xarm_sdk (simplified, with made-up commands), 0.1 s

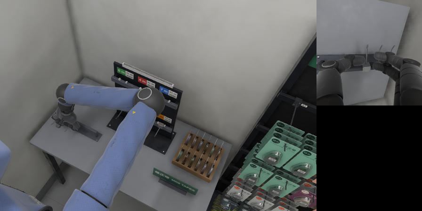R 609 234 80, 4 21 -98, -2 98 21, 20, tips 0 -22 159, 15 21 160, -15 20 160. Base. Camera 31 -492 1533, 53 20 -82, 45 -89 8
arm.set_servo_cartesian([608.7, 234.3, 80.1, 167.7, 2.4, -179.4])
arm.set_gripper_position(110)
arm.move_thumb(0.0, -21.8, 158.6)
arm.move_index(15.2, 20.7, 160.2)
arm.move_middle(-15.2, 20.1, 160.2)
base.move(0.0, 0.0, 0.0)

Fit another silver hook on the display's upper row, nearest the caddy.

arm.set_servo_cartesian([609.1, 233.5, 75.6, 167.6, 2.5, -179.4])
arm.set_gripper_position(109)
arm.move_thumb(0.0, -22.6, 158.7)
arm.move_index(15.2, 20.5, 160.1)
arm.move_middle(-15.2, 20.0, 160.3)
